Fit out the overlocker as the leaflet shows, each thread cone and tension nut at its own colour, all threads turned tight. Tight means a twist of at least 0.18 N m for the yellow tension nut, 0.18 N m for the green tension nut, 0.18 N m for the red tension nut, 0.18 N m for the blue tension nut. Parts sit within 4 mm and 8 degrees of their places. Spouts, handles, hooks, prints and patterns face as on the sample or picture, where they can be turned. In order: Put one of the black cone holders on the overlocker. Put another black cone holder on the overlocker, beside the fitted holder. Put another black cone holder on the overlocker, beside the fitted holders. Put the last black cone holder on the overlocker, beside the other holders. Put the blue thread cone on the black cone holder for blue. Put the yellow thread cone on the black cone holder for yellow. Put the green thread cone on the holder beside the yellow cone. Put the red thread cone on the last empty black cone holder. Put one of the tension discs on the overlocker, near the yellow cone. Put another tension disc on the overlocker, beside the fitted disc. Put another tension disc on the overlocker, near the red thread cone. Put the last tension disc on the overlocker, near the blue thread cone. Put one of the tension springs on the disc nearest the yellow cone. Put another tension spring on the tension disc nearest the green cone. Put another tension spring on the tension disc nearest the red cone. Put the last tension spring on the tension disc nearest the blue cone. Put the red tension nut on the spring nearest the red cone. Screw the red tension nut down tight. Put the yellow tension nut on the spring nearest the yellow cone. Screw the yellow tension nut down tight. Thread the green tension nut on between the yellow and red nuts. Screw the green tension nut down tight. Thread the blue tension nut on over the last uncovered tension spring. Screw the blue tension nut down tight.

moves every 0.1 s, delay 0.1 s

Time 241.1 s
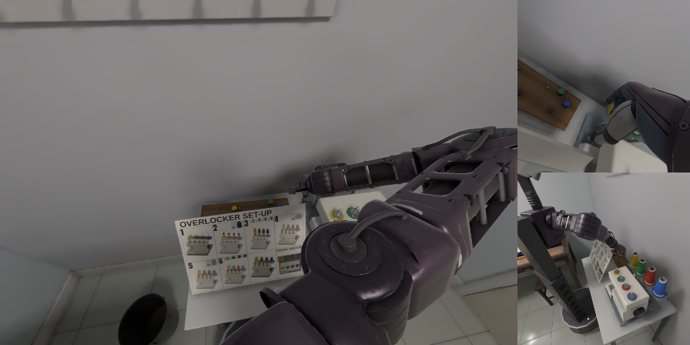C546 R534632346499600498496501600033t512508605i513571606m505537563r492533556l482533550e587551305 E455546

R443519515500484505500
R444520515500485505500
R445522514499485505500
R445524513499485505500
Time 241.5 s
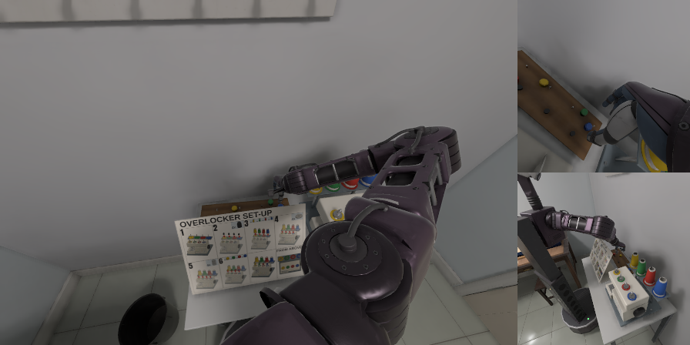C546 R513639352493600498475501597033t512508605i513571606m505537563r492533556l482533550e576559319 E455546

R446526510499485505500
R446528508499485505500
R447530504498484505500e458522521
R448532501498484505500e456522518
